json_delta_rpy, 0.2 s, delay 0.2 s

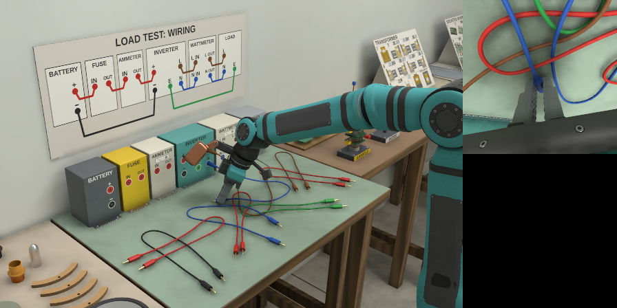R 695 -130 19, 37 16 -92, -39 92 0, 11. Camera 106 1005 742, 40 -82 -42, -90 -44 0

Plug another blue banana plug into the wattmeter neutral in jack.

{"arm": {"position": {"x": 4.6, "y": -40.3, "z": 30.8}, "rotation": {"roll": 0.9, "pitch": -2.6, "yaw": -9.6}, "grip": 0.00}}
